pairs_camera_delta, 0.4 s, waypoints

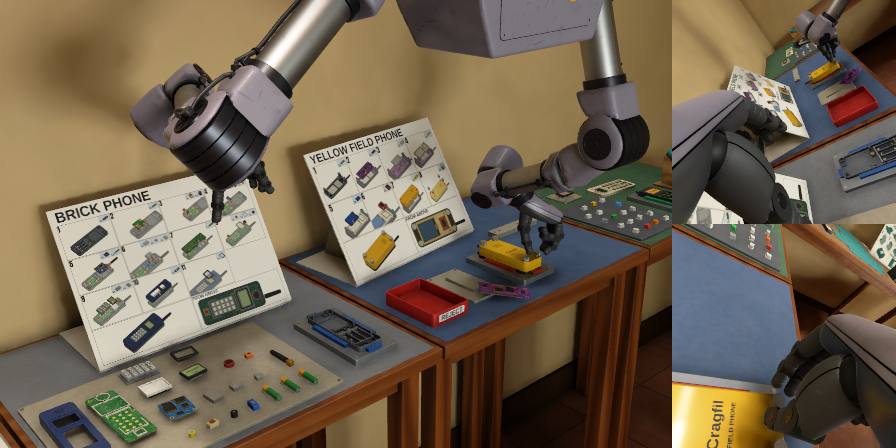R 434 50 1787, 1 93 37, 97 -10 21, 19, tips 15 30 125, 22 64 125, 5 64 125, -11 40 66, -27 37 59. L -162 -40 1423, 16 88 46, -64 45 -63, 96, tips 15 12 123, 26 -105 124, 5 -106 125, -16 -106 122, -40 -102 103. Base. Camera 767, -3 -93 -36

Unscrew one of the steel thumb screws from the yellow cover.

R: position x=+1 y=+0 z=+0 rotation rx=-0.1 ry=+42.4 rz=+16.3 grip=+1 thumb thumb_x=+0 thumb_y=+0 thumb_z=+0 index index_x=+0 index_y=+0 index_z=+0 middle middle_x=+0 middle_y=+0 middle_z=+0 ring ring_x=+0 ring_y=+0 ring_z=+0 little little_x=+0 little_y=+0 little_z=+0 | L: position x=+0 y=+0 z=+0 rotation rx=+0.0 ry=+0.0 rz=+0.0 thumb thumb_x=+0 thumb_y=+0 thumb_z=+0 middle middle_x=+0 middle_y=+0 middle_z=+0
